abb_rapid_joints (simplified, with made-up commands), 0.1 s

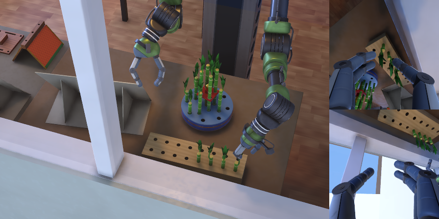R joints -20 20 116 -36 -86 -102, 657 -70 378, 59 28 -75, -52 85 -9, 41, tips 0 -29 146, 12 28 147, -12 28 147. L joints 15 38 68 34 -82 140, 702 310 225, -9 -14 -99, 86 -51 0, 34, tips 0 26 145, 12 -24 146, -12 -25 147. Torso joints 682. Base. Camera 1700 464 1602, -59 -27 -76, -39 92 -2
T_ROB_R: MoveAbsJ [-20.1,19.8,115.6,-35.7,-85.7,-102.0], v10, fine, tool0;
T_ROB_R: g_MoveTo 40.6;
T_ROB_R: Set_thumb [0.0,-29.5,145.6];
T_ROB_R: Set_index [11.5,28.5,146.5];
T_ROB_R: Set_middle [-11.5,28.0,146.9];
T_ROB_L: MoveAbsJ [15.2,37.5,68.4,33.8,-82.1,140.0], v10, fine, tool0;
T_ROB_L: g_MoveTo 33.7;
T_ROB_L: Set_thumb [0.0,26.0,145.5];
T_ROB_L: Set_index [11.5,-24.5,146.2];
T_ROB_L: Set_middle [-11.5,-25.1,146.5];
Set_torso [681.7];
Set_base [0.0,0.0,0.0];

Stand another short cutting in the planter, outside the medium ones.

T_ROB_R: MoveAbsJ [-20.1,19.7,115.6,-35.7,-85.7,-101.9], v10, fine, tool0;
T_ROB_R: g_MoveTo 41.3;
T_ROB_R: Set_thumb [0.0,-30.0,145.5];
T_ROB_R: Set_index [11.5,29.0,146.5];
T_ROB_R: Set_middle [-11.5,28.1,146.9];
T_ROB_L: MoveAbsJ [15.2,37.2,66.7,34.0,-80.5,138.8], v80, fine, tool0;
T_ROB_L: g_MoveTo 33.5;
T_ROB_L: Set_thumb [0.0,26.1,145.4];
T_ROB_L: Set_index [11.5,-24.6,146.1];
T_ROB_L: Set_middle [-11.5,-25.2,146.5];
Set_base [0.1,0.0,0.0];
